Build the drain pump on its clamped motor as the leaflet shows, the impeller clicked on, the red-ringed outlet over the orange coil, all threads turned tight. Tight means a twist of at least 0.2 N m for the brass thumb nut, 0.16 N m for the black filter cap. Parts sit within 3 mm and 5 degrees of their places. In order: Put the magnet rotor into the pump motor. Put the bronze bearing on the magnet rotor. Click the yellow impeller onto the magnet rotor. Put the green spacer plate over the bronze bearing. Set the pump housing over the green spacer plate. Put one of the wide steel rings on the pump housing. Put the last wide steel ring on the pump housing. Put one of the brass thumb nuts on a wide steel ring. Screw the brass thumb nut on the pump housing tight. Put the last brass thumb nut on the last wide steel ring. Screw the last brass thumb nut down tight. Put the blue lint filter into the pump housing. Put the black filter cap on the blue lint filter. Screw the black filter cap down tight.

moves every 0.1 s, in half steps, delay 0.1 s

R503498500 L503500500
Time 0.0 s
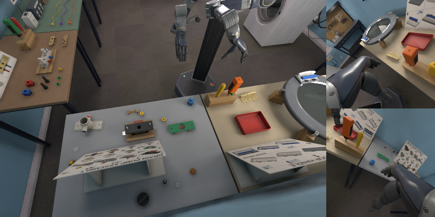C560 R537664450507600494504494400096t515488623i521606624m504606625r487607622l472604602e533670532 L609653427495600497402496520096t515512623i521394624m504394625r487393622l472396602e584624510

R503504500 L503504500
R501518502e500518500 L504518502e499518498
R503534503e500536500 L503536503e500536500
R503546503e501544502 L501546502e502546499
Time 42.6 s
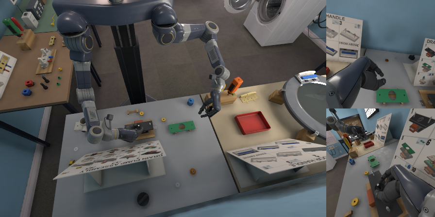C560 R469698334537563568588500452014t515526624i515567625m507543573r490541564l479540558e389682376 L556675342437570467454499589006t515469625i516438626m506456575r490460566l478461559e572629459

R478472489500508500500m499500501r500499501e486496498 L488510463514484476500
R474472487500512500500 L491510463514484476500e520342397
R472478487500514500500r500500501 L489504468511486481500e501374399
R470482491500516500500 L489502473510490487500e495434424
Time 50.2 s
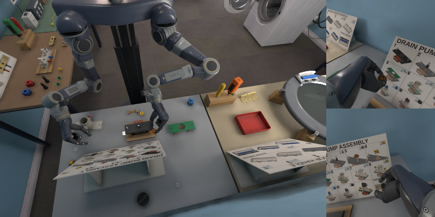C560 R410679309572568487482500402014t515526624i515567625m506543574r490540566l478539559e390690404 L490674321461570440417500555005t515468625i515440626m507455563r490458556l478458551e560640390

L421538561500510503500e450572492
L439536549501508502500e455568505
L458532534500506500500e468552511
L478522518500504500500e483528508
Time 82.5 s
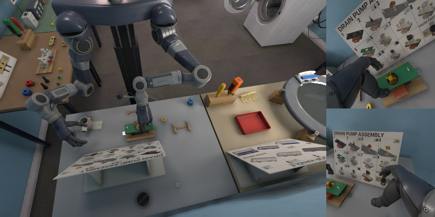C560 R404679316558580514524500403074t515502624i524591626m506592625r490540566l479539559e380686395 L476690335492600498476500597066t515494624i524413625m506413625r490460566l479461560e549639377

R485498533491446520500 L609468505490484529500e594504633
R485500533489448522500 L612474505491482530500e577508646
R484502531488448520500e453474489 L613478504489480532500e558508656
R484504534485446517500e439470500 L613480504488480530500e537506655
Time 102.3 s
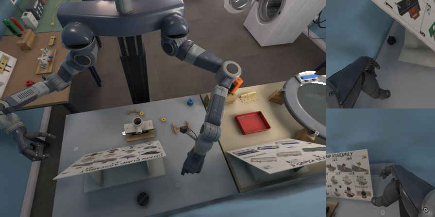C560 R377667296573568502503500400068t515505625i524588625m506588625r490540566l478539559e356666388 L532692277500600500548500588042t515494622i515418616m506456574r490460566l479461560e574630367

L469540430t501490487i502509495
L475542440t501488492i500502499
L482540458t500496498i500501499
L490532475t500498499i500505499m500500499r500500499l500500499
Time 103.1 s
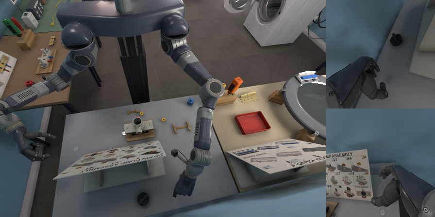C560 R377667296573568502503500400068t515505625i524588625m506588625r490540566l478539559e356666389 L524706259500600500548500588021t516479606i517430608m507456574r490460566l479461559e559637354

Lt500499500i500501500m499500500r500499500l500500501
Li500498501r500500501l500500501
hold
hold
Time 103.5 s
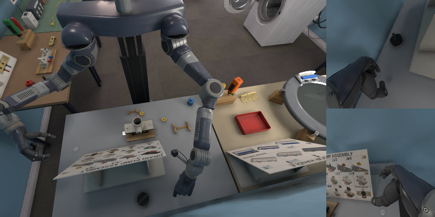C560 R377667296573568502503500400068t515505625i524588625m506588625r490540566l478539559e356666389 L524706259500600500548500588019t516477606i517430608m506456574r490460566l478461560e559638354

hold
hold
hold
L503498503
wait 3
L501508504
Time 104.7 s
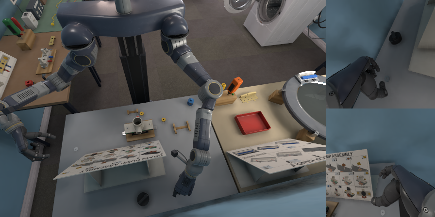C560 R377667296573568502503500400068t515505625i524588625m506588625r490540566l478539559e356666389 L524710260500600500548500588019t516477606i517429608m506456574r490460566l478461560e558640355

L500536503e482514494
L500522503
L503510503
L501504504
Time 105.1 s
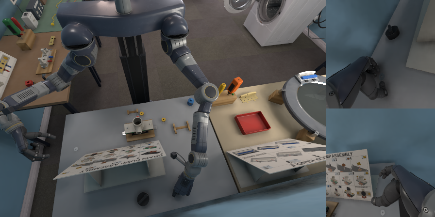C560 R377667296573568502503500400068t515505625i524588625m506588625r490540566l478539559e356666389 L524718259500600500548500588019t516477606i517430608m506456574r490460566l478461560e554644354

L501502504501500502500
hold
Lt501495500i500505500
hold
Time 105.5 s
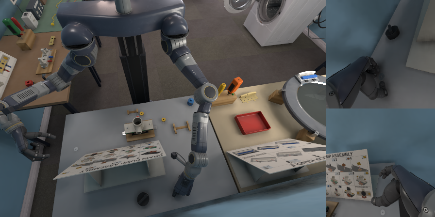C560 R377667296573568502503500400068t515505625i524588625m506588625r490540566l478539559e356666388 L524718259499600500548500588019t516477606i517429607m506456574r490460566l478461560e554644354

L501502504
Li500504500
Lt500499500i500504500
Lt500498500i500504501
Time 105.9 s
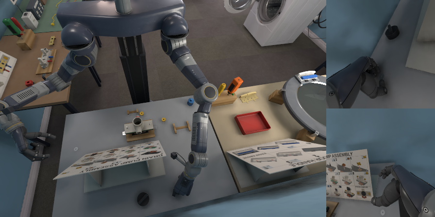C560 R377667296573568502503500400068t515505625i524588625m506588625r490540566l478539559e356666389 L524718259499600500548500588012t517472606i517434607m506456574r490460566l478461560e554644354

Lt500497500i500504501
Lt500496501i500504501
Lt500496500i500505500
Lt500499499i500501499r500500499l501500499
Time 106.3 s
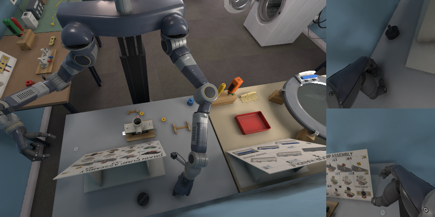C560 R377667296573568502503500400068t515505625i524588625m506588625r490540566l478539559e356666388 L524718259499600500548500588008t517470607i518438608m506456574r490460566l478461560e554644354

Lt501497498i501503498m500500497r500500497l501500497
hold
Lt501496499i501505499m500500497r500500497l501500497
Lm500500497r500500497l501500497
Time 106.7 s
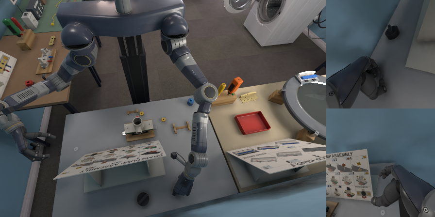C560 R377667296573568502503500400068t515505625i524588625m506588625r490540566l478539559e356666388 L524718259499600500548500588008t517470606i518438607m506456571r490460564l479461558e554644354

hold
Lm500500497r500500497l500500498
hold
L501500504m500500497r500499498l500499498
L501494504
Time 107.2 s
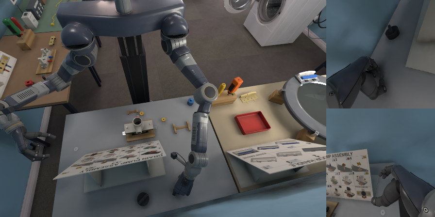C560 R377667296573568502503500400068t515505625i524588625m506588625r490540566l478539559e356666388 L524718259499600500548500588008t517470607i518438608m506456567r490460560l479461554e554644354

L503474503500498500500
L501448502t500496498m500499499r500499499l500499499
L501422502499496498500
L503402503500492500500e530440499
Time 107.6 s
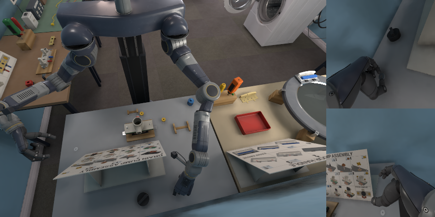C560 R377667296573568502503500400068t515505625i524588625m506588625r490540566l478539559e356666389 L524711259500600500547500588008t517470607i518438608m506456565r490459558l478459552e558639355

L501394504500486500500r500499499e530432502
L500394503500480500500e522428498
L500402503501470502500e516426500
Re500500500 L501410502501460502500e506424498
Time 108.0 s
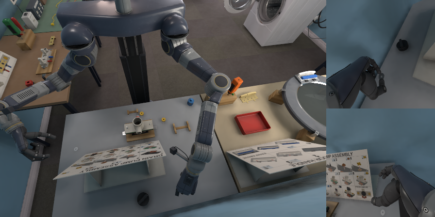C560 R377667296573568502503500400068t515505625i524588625m506588625r490540566l478539559e356666389 L524691260500600500538500592008t517470607i518438608m506455565r490458558l478459552e563627355

L501420502500454500500
L500430503500450500500
L500452503500450500500
L501476502500458500500
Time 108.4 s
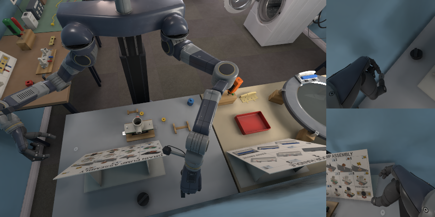C560 R377667296573568502503500400068t515505625i524588625m506588625r490540566l478539559e356666389 L524672260500600500501500600008t517470607i518438608m506455565r490458557l478459552e563608354

L501498502501470502500e480480488
L500512503501482502500
L501514502500490500500
hold
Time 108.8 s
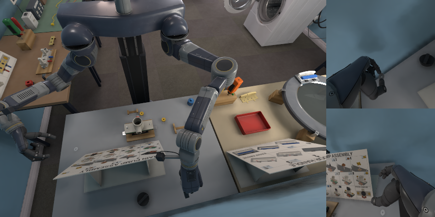C560 R377667296573568502503500400068t515505625i524588625m506588625r490540566l478539559e356666388 L524671260500600500482500598008t517470607i518438608m506455565r490458557l478459552e560606353

hold
hold
B497500500
B488502500
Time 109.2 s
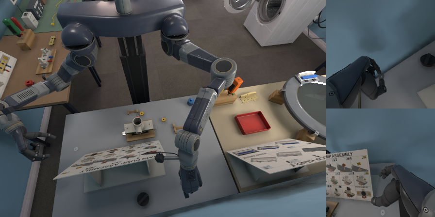C560 R377667296573568502503500400068t515505625i524588625m506588625r490540566l478539559e356666389 L524673260500600500480500598008t517470607i518438608m506455565r490458557l478459552e560606353

B475504500
B462505500
B452506500
B444508500
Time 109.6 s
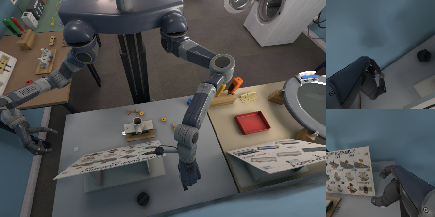C560 R376667305573568503504500400068t515505625i524588625m506588625r490540566l478539559e355666399 L524673269500600501480499598008t517470607i518438608m506455565r490458557l478459552e560606363

B440508500
B438508500
B440508500
B445508500
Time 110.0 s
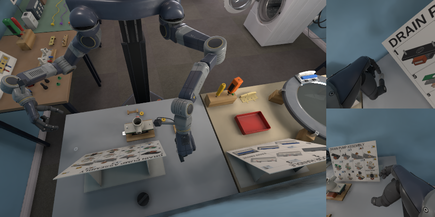C560 R374667332573568502503500400068t515505625i524588625m506588625r490540566l478539559e353666424 L522672296500600500480500598008t517470607i518438608m506455565r490458557l478459552e558606388

B453506500
B463505500
B475503500
B488502500
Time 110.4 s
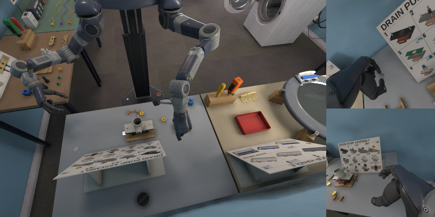C560 R373666354573568502503500400068t515505625i524588625m506588625r490540566l478539559e352666445 L520672317500600500480500598008t517470607i518438608m506455565r490458557l478459552e556606409

hold
hold
hold
hold
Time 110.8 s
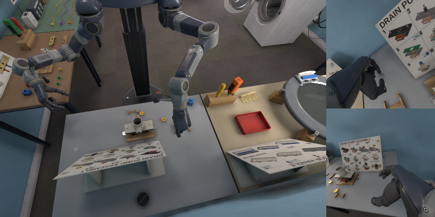C560 R373667355573568502503500400068t515505625i524588625m506588625r490540566l478539559e352666448 L520673319500600500480500598008t517470607i518438608m506455565r490458557l478459552e556606412

hold
hold
hold
hold
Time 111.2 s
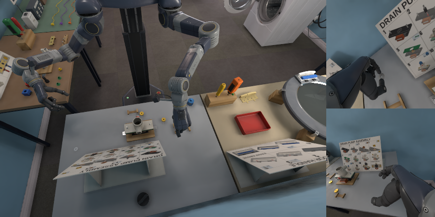C560 R373667356573568502503500400068t515505625i524588625m506588625r490540566l478539559e352666449 L520672320500600500480500598008t517470607i518438608m506455565r490458557l478459552e556606412

hold
L490500510
L477502519
L456510528
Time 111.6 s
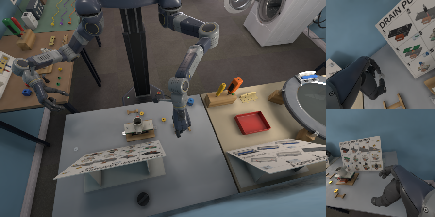C560 R373667356573568503503500400068t515505625i524588625m506588625r490540566l478539559e352666449 L519673320500600500480500598008t517470607i518438608m506455565r490458557l478459552e556606412

L435518537
L418528545e476500483
L409536550e467500478
L410542551e462510474
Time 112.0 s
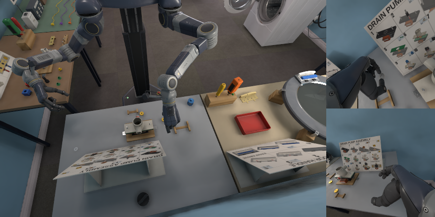C560 R373667356573568502503500400068t515505625i524588625m506588625r490540566l478539559e352666449 L506677327500600500480500598008t517470607i518438608m506455565r490458557l478459552e553605410

L421548548e462520474
L440546538e468522479
L460538524
L480526513
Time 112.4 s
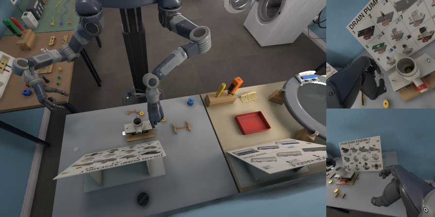C560 R373667356573568502503500400068t515505625i524588625m506588625r490540566l478539559e352666449 L487688337500600500480500598008t517470607i518438608m506455565r490458557l478459552e544610405

L495514507
hold
L501502502
hold
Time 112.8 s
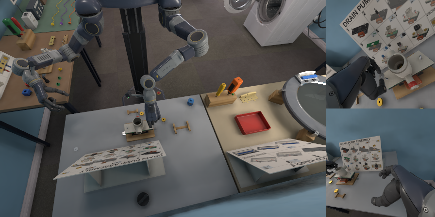C560 R373667356573568502503500400068t515505625i524588625m506588625r490540566l478539559e352666449 L486691338500600500480500598008t517470607i518438608m506455565r490458557l478459552e543611404

Lt501497498i500505497
hold
hold
hold
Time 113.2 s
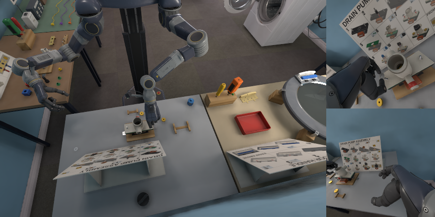C560 R373667356573568502503500400068t515505625i524588625m506588625r490540566l478539559e352666449 L486691338500600500480500598008t518470607i518438608m506455565r490458557l478459552e543611404

hold
hold
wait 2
L503506503497500500500
L503512503
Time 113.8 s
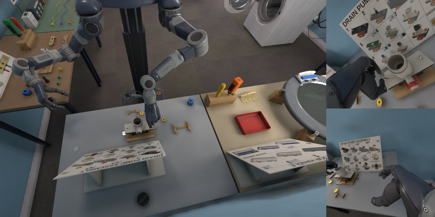C560 R373667356573568502503500400068t515505625i524588625m506588625r490540566l478539559e352666449 L486691338500600500480500598008t518470607i518438608m506455565r490458557l478459552e543611404

L504518505497500500500
L503522503497500500500
L503520503
L501514502
